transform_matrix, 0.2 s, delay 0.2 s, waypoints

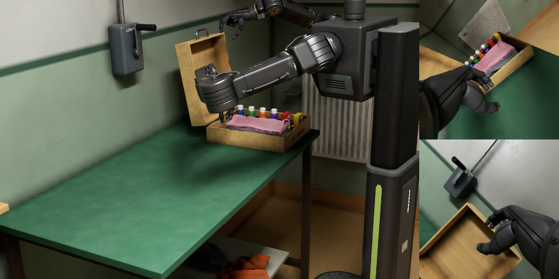R 594 -38 1234, 44 21 -88, 79 38 48, 43, tips 13 12 105, 20 67 105, 5 67 106, -9 33 55, -19 34 49. L 449 171 968, 0 0 -100, -20 98 0, 35, tips 12 -16 104, 20 -63 105, 5 -63 105, -8 -34 56, -18 -32 50. Base. Camera -713 1577 1532, 62 -71 -33, -76 -65 -4
right matrix: -0.435 0.788 0.436 0.594 0.901 0.380 0.211 -0.038 0.001 0.484 -0.875 1.234; gripper: 0.043; thumb: 0.013 0.012 0.105; index: 0.020 0.067 0.105; middle: 0.005 0.067 0.106; ring: -0.009 0.033 0.055; little: -0.019 0.034 0.049
left matrix: -0.980 -0.200 -0.001 0.449 -0.200 0.980 0.000 0.171 0.001 0.000 -1.000 0.968; gripper: 0.035; thumb: 0.012 -0.016 0.104; index: 0.020 -0.063 0.105; middle: 0.005 -0.063 0.105; ring: -0.008 -0.034 0.056; little: -0.018 -0.032 0.050
base: 0.000 0.000 0.000

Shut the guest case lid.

right matrix: -0.306 0.816 0.491 0.683 0.952 0.244 0.187 -0.040 0.033 0.524 -0.851 1.261; gripper: 0.044; thumb: 0.013 0.011 0.105; index: 0.020 0.066 0.106; little: -0.018 0.034 0.048
left matrix: -0.980 -0.200 -0.001 0.448 -0.200 0.980 0.000 0.171 0.001 0.000 -1.000 0.968; thumb: 0.012 -0.015 0.104; index: 0.020 -0.062 0.105; middle: 0.005 -0.064 0.105; ring: -0.008 -0.033 0.056
